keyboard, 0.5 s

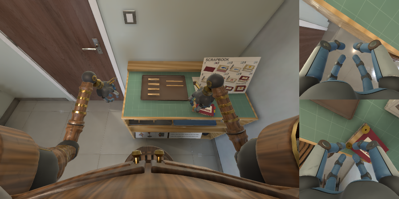R 349 768 388, 1 100 0, 93 -1 -37, 36, tips 0 -28 179, 27 0 179, 0 28 179, -28 0 179. L -296 814 503, 24 96 14, 94 -20 -27, 40, tips 0 30 179, 30 0 179, 0 -29 179, -30 0 179. Base. Camera 848, 0 87 50, 100 0 0

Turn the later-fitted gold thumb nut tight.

R> r5 x1
